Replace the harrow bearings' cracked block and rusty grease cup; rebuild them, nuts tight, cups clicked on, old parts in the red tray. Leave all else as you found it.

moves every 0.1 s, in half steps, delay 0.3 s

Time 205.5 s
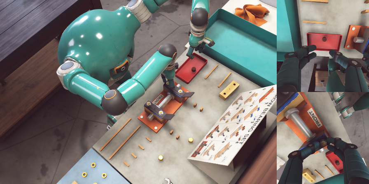C560 R502779421500600500466500594019t500483645i512518647m488518647e453715363 L536767452500600500435500424034t500526645i512475646m488475647e542710526

Rt500503501i500496500m500496500
R500502500t500504501i500495500m500495500
R500500500t500504500i500495500m500495500
Rt500506500i500495500m500495500
Rt500506500i500495500m500495500
Rt500501500i500500499m500494500
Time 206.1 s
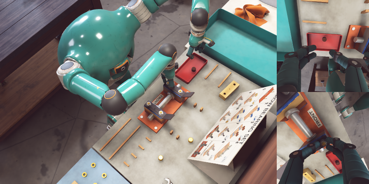C560 R502779421500600500466500594013t500485646i512514647m488514647e453715363 L537767452500600500435500424034t500526645i512475646m488475647e542710526

Ri500500499m500494499
Rm500493499
R500502500500494500500t500505498i500497499m500496498
R500502500500462500500t500512496i500492498m500492497
R500502500500426500500t500518492i500488496m500488494
R500502500500410500500
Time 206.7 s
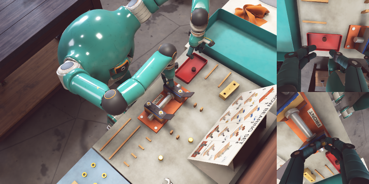C560 R502778421500600500466500594010t500485646i512513646m488510648e453715363 L537767452500600500435500424034t500526645i512475646m488475647e542710526

R501502502499414498500t500517492i500489496m500486494
R498500501499446498500m500487494
R498502501500480500500i500489495
hold
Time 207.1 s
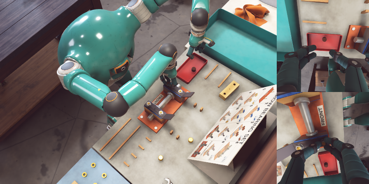C560 R502778421500600500423500564006t500488646i512511646m488510647e455719362 L537767452500600500435500424034t500526645i512475646m488475647e542710526

hold
R498500501500456500500e499502498
R498500501500412500500t500515493i500491496m500489495
R498500501500394500500t500514494i500492497m500490496
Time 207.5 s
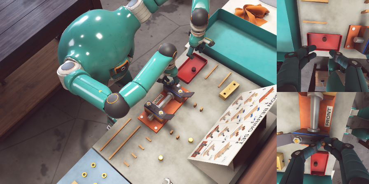C560 R502778421500600500414500551005t500488646i512511646m488509647e455720362 L537767452500600500435500424034t500526645i512475646m488475647e542710526

R498502501500392500500i500493497
R498502501499394498500t500513495
R497502499499394498500i500493498m500491496
R497502499500392500500
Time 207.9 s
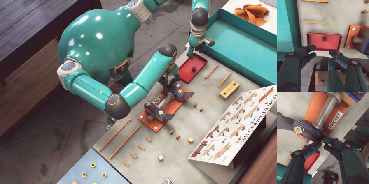C560 R502778422500600500400500491006t500488646i512510646m488509647e456723362 L537767452500600500435500424034t500526645i512475646m488475647e542710526

R497502499500392500500e504516501
R497502499500392500500
R497502499500392500500
R499502498500392500500
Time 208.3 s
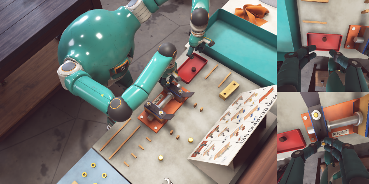C560 R502778422500600500437500422006t500487646i512511646m488509647e457727361 L537767452500600500435500424034t500526645i512475646m488475647e542710526

R499502496499394498500e502510499
R499502496499392498500
R499502496500392500500
R499502498500394500500
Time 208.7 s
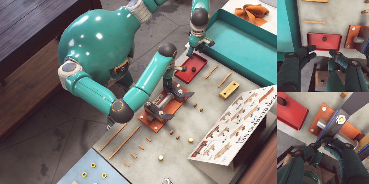C560 R502778422500600500511500401006t500487646i512511646m488509647e457730361 L537767452500600500435500424034t500526645i512475646m488475647e542711526

R499502498500392500500t500512495i500493497m500492497
R501502497500392500500e499504498
R501502497502392499500e495486497
R501502497502392499500
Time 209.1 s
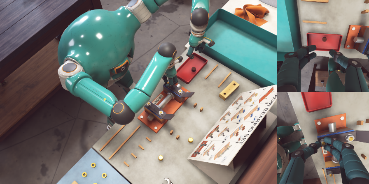C560 R501778422500600500579500439006t500488646i512511646m488510647e458734361 L537767452500600500435500424034t500526645i512475646m488475647e542711526

R501502497499392498500
R502502499499392498500
R502502499500400500500e503508501
R500502500500436500500
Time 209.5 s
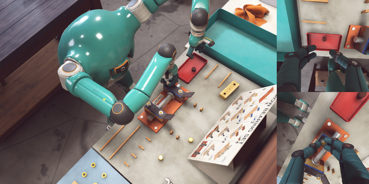C560 R501778421500600500599500515006t500488646i512511646m488510647e458733361 L536767452500600500435500424034t500526645i512475646m488475647e542711526

hold
hold
hold
R499504503t500506498i500496499m500495499
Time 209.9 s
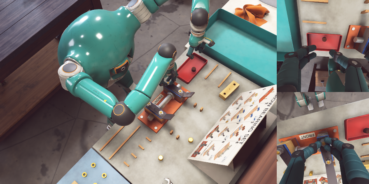C560 R502778421500600500574500567006t500488646i512511646m488510647e458734361 L537767452500600500435500424034t500526645i512475646m488475647e542711526

R499504503500504500500t500499500i500499500m500499500
R499500503501510502500t500498500i500502500m500501500
R499496503501524502500t500497500i500503500m500503500
R499494503500562500500t500497500i500504500m500504500
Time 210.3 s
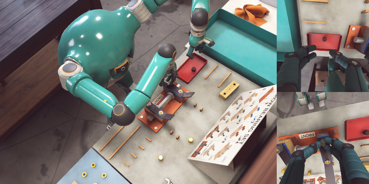C560 R502778421500600500574500567007t500487646i512511646m488510647e458734361 L537767452500600500435500424034t500526645i512475646m488475647e542711526

R499494503500600500500t500495499i500507500m500508499
R498496501500618500500t500496499
R500498500500620500500t500498499i500503500m500504499
R501498502501620502500m500501500e493476498
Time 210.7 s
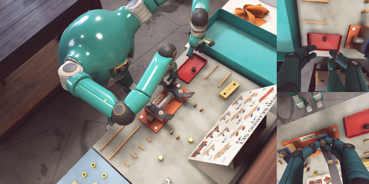C560 R501777422500600500592500539014t500484646i512514646m488514648e458733361 L537767452500600500435500424034t500526645i512475646m488475647e542711526

R501500502501618502500
R503500501500620500500
R503500501500620500500
R500498500501620502500
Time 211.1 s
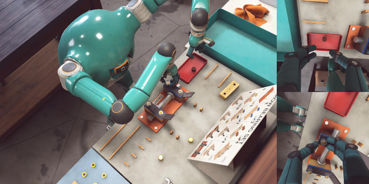C560 R501777422500600500588500453021t500481645i512518646m488519647e457728361 L537767452500600500435500424034t500526645i512475646m488475647e542711526

R500498500501620502500e494478502
R502500499500618500500
R503500501500618500500
R502500499501620502500e496474508
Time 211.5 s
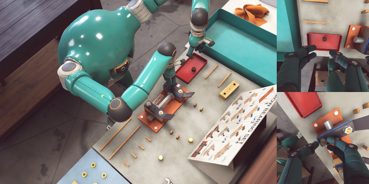C560 R501777422500600500519500402020t500481645i512518646m488518647e456725361 L537767452500600500435500424034t500526645i512475646m488475647e542711526

R502498499501620502500
R502498499501618502500
R500500500501620502500
R499500498501620502500
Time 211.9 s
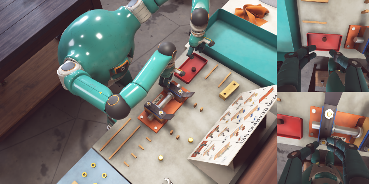C560 R502777422500600500435500424020t500481645i512518646m488518647e455719362 L537767452500600500435500424034t500526645i512475646m488475647e542710526

R499500498501618502500e489470506
R501500497501618502500
R500498500501620502500
R500498500501618502500
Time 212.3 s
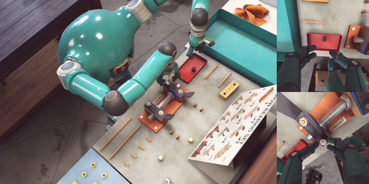C560 R502777422500600500400500503020t500481645i512518646m488518647e453714363 L537767452500600500435500424034t500526645i512475646m488475647e542711526

R500500500501618502500
R499504498501614502500e492470513
R500508500501600502500
R500506500500560500500
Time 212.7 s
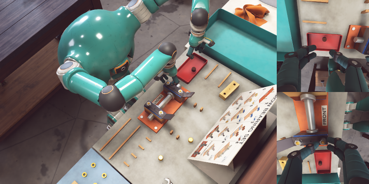C560 R502777422500600500439500579020t500481645i512518646m488518647e451708365 L537767452500600500435500424034t500526645i512475646m488475647e542711526

R500502500500520500500
hold
hold
Rt500503500i500497500m500496500
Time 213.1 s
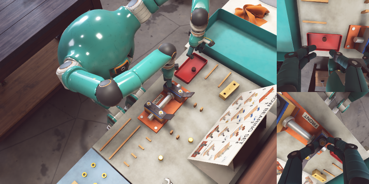C560 R502778421500600500493500600020t500481645i512518646m488518647e450705367 L537767452500600500435500424034t500526645i512475646m488475647e542711526

Rt500504500i500496500m500495500
R499500498t500504500m500495500
Rt500504500i500496500m500495500
Rt500504500i500496500m500495500
Rt500499500i500496500m500495500
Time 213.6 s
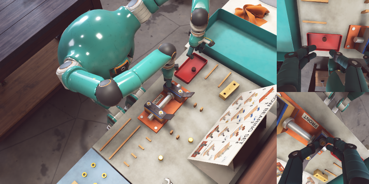C560 R502778421500600500493500600014t500484645i512515646m488514647e450705367 L537767452500600500435500424034t500526645i512475646m488475647e542711526

Rt500499500i500496500m500494500
Rt500503499i500499500m500498499
Rt500508498i500497499m500497498
Rt500512496i500495498m500495497
Rt500508497i500496498m500496498
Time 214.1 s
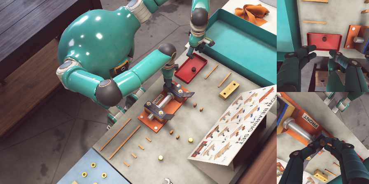C560 R502778421500600500493500600009t500485645i512512647m488509647e450705367 L537767452500600500435500424034t500526645i512475646m488475647e542711526

Rt500505498m500497499
Rm500497499
Ri500498499
R501504502500494500500
R501504502500454500500
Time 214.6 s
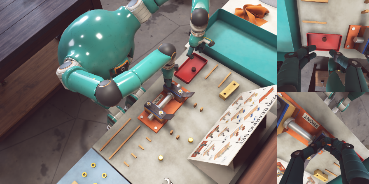C560 R502778421500600500493500600003t500489644i512510645m488508646e450705367 L537767452500600500435500424034t500526645i512475646m488475647e542711526

R501504502500412500500
R501504502499392498500i500499500
R500504500499390498500
R498506501499390498500t500504499i500497499m500498499e508524493
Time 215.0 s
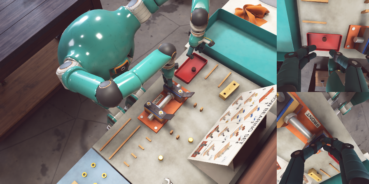C560 R502778421500600500461500592002t500489644i512510645m488507645e451707366 L537767452500600500435500424034t500526645i512475646m488475647e542711526

R498506501498386501500
R498506501498388501500t500505499i500496499m500496499
R498506501500386500500
R498506501500388500500t500504498i500495498m500495498
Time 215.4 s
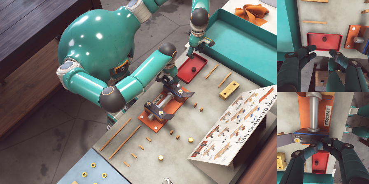C560 R502777422500600500406500535000t500492643i512510645m488507645e453713364 L537767452500600500435500424034t500526645i512475646m488475647e542711526

R498508501499388498500t500505498e507522496
R500508500499388498500i500495498
R500508500500388500500
R500508500500388500500
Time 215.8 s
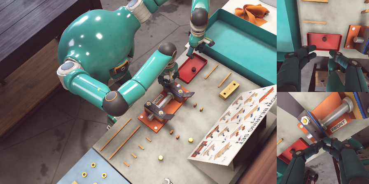C560 R502777422500600500411500454000t500492643i512509645m488506645e454718363 L537767452500600500435500424034t500526645i512475646m488475647e542710526

R498508501500388500500
R498508501500388500500e506520498
R498508501500386500500e506518500
R498508501499386498500e506522498
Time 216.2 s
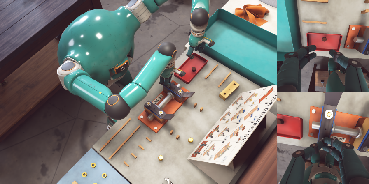C560 R502777422500600500473500404000t500493643i512510645m488506645e455723362 L536767452500600500435500424034t500526645i512475646m488475647e542710526

R498508501499388498500e505524496
R498510501500388500500e506522498
R498510501500388500500
R498510501500386500500
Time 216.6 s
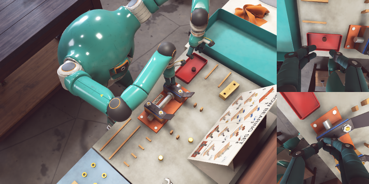C560 R501777422501600500553499415000t500493643i512510646m488506645e456726361 L536767452500600500435500424034t500526645i512475646m488475647e542711526

R498510501500388500500
R498510501501386502500
R498510501501386502500e504518501
R498510501500388500500e501516497
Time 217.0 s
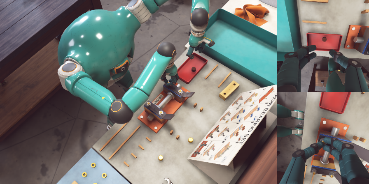C560 R501777421501600500598499481000t500493643i512510646m488507645e457730361 L537767452500600500435500424034t500526645i512475646m488475647e542711526

R498510501500396500500e501516497
R496510501501434502500
R496510501501474502500
hold
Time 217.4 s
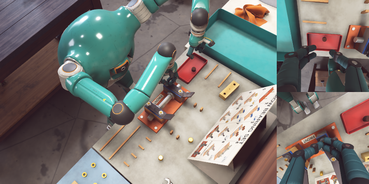C560 R502777421501600500581499558000t500493643i512510646m488507645e458733361 L537767452500600500435500424034t500526645i512475646m488475647e542711526

hold
R495512504501500502500t500504498
R495512504501504502500t500500499i500497499m500499499
R495508504501510502500t500493501i500503500m500506500
R495504504501522502500t500489502i500507501m500511501
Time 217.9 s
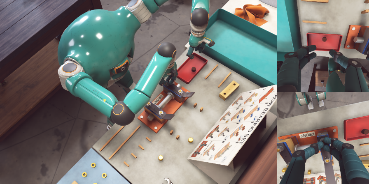C560 R502777421501600500574499567000t500493643i512510646m488507645e458733361 L537767452500600500435500424034t500526645i512475646m488475647e542711526

R495500504501560502500t500488503i500508501m500512502
R495500504501598502500t500489503i500507501m500511502
R499498503501616502500t500496501
R501498502501620502500i500501500m500501500
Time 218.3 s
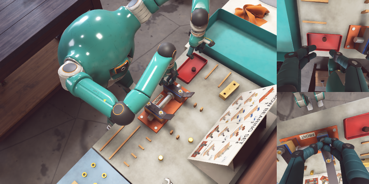C560 R501777421500600500583500555009t500487644i512513646m488512645e458733361 L537767452500600500435500424034t500526645i512475646m488475647e542711526

R501500502501620502500t500501500e496480501
R501500502500620500500m500498500
R502498499498620501500
R502500499501620502500
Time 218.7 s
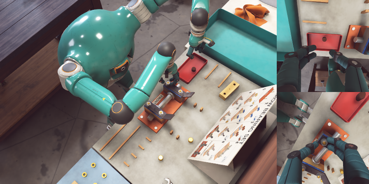C560 R501777422500600500596500473022t500480645i512518646m488520647e457729361 L537767452500600500435500424034t500526645i512475646m488475647e542711526

R503500501501620502500e494478502
R501500502500618500500
R500500500498618501500
R502500499501620502500e493472504
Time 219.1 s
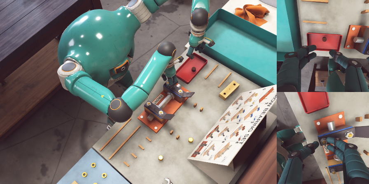C560 R501777422500600500540500408020t500481645i512518646m488518647e456725361 L537767452500600500435500424034t500526645i512475646m488475647e542711526

R504498499501620502500
R502498499500620500500
R500500500500618500500
R500500500501620502500
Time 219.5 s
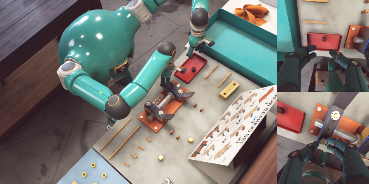C560 R502777422500600500453500412020t500481645i512518646m488518647e455719362 L537767452500600500435500424034t500526645i512475646m488475647e542711526

R502500499501618502500
R501500497501620502500e489470506
R499498498501620502500
R499498498501618502500
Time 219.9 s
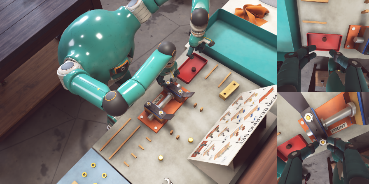C560 R502777422500600500402500480020t500481645i512518646m488518647e453715363 L537767452500600500435500424034t500526645i512475646m488475647e542711526

R500500500501620502500
R500500500500618500500
R500504500500614500500e490468514
R499508498501600502500
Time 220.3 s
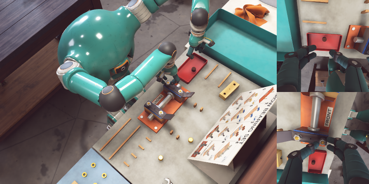C560 R502777421500600500423500564020t500481645i512518646m488518647e451709365 L537767452500600500435500424034t500526645i512475646m488475647e542710526

R498506501501560502500
R500502500500522500500
hold
hold
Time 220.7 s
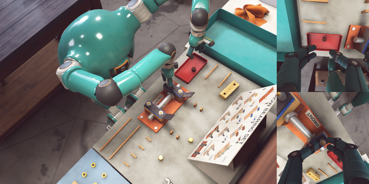C560 R501778421500600500490500599020t500481645i512518646m488518647e450704368 L537767452500600500435500424034t500526645i512475646m488475647e542711526

R500502500t500504500i500496500m500496500
R502502499t500505500i500495500m500495500
Rt500505500m500495500
Rt500499500i500495500m500495500
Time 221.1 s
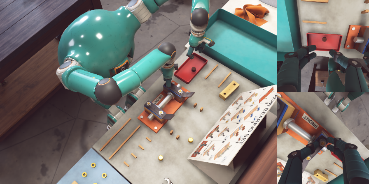C560 R501778421500600500493500600019t500482645i512518646m488517647e450704368 L537767452500600500435500424034t500526645i512475646m488475647e542711526

Rt500499500i500495500m500495500
R500500500500492500500i500495500m500495500
R500502500500454500500i500495500m500499500
R502502499500412500500t500504499i500499499m500498499
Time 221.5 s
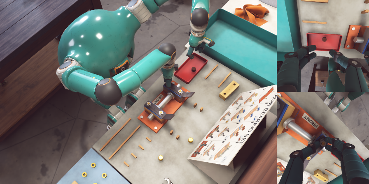C560 R502778421500600500493500600012t500483646i512512647m488512647e450704368 L537767452500600500435500424034t500526645i512475646m488475647e542711526

R501502497499392498500t500509497i500497498m500496498
R500502500499390498500t500512495i500493496m500492496
R500502500499390498500e505522490
R500502500499390498500i500491497m500492497
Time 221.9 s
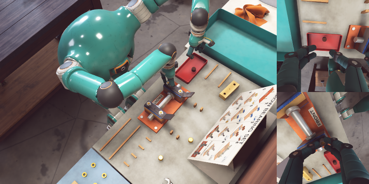C560 R502778421500600500442500582010t500484646i512511647m488511647e451709365 L537767452500600500435500424034t500526645i512475646m488475647e542711526

R500500500499390498500
R500502500497390499500
R500502500497390499500
R498502501500390500500
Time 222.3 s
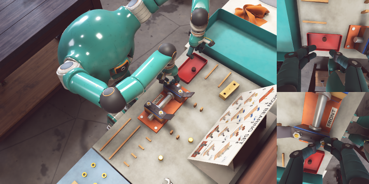C560 R502778422500600501401500513007t500486645i512510646m488509646e453714363 L537767452500600500435500424034t500526645i512475646m488475647e542711526

R498502501500390500500e505518496
R498502501499388498500
R499502503499388498500
R498502501500390500500
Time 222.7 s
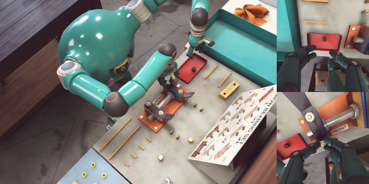C560 R502778422500600500423500436007t500486645i512510646m488509646e454719362 L537767452500600500435500424034t500526645i512475646m488475647e542710526

R498502501500390500500
R498502501500388500500e503516497
R498502501500388500500
R498502501502390499500
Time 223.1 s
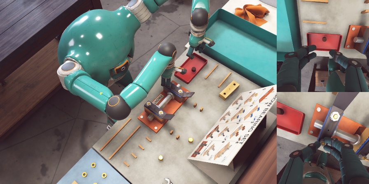C560 R502778422500600500494500400007t500486645i512510646m488509646e456724361 L537767452500600500435500424034t500526645i512475646m488475647e542710526

R498502501502388499500
R496502501500390500500
R496504501499388498500e504514501
R498504501500388500500t500509497i500490496m500494498
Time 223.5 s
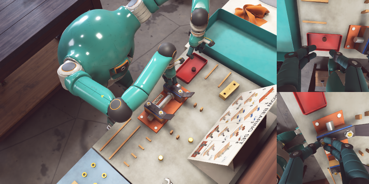C560 R502778422500600500570500428007t500486645i512510647m488509646e457728361 L537767452500600500435500424034t500526645i512475646m488475647e542710526

R498502501500388500500
R498502501500390500500
R498504501502390499500
R498504501500396500500e502512499
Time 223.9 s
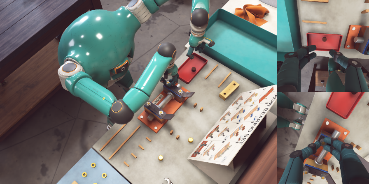C560 R502777421500600500600500503007t500486645i512510647m488509646e457731361 L537767452500600500435500424034t500526645i512475646m488475647e542711526

R496504501500434500500
R496504501
R496504501501496502500
hold
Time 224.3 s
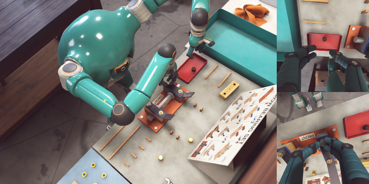C560 R502777421501600500575499566007t500486645i512510647m488509646e458734361 L537767452500600500435500424034t500526645i512475646m488475647e542711526

Rt500506498i500493497m500495498
Rt500502499i500497499m500498499
R494504502501504502500t500499500i500501500m500501500
R495500504501512502500t500498500i500502500m500502500
R495494504500524500500t500497500i500503500m500503500
R495494504500562500500t500496500i500504500m500503500
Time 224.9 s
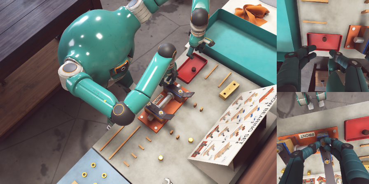C560 R502777421500600500574500567008t500486645i512511647m488510646e458734361 L537767452500600500435500424034t500526645i512475646m488475647e542711526

R497494503501600502500t500498500m500503500
R499496503501618502500m500501499
R501498502499620503500t500501500e494472500
R500500500499620503500
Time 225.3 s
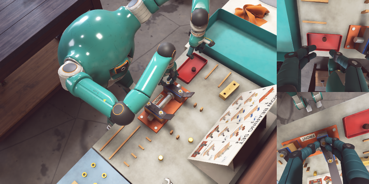C560 R501777422500600500592500539015t500482645i512514647m488515647e457732361 L537767452500600500435500424034t500526645i512475646m488475647e542711526

R501498502500620500500m500499500
R501500502500620500500i500502500m500502500
R503500501500620500500t500499500
R502500499501620502500
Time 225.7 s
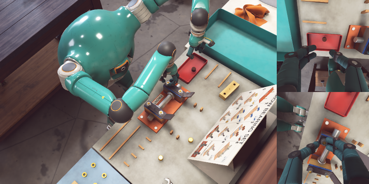C560 R501776422500600500588500453016t500483645i512516647m488515646e457727361 L537767452500600500435500424034t500526645i512475646m488475647e542711526

R502500499501620502500e492476501
R502498499500618500500
R503498501500618500500
R501500502501620502500t500499501
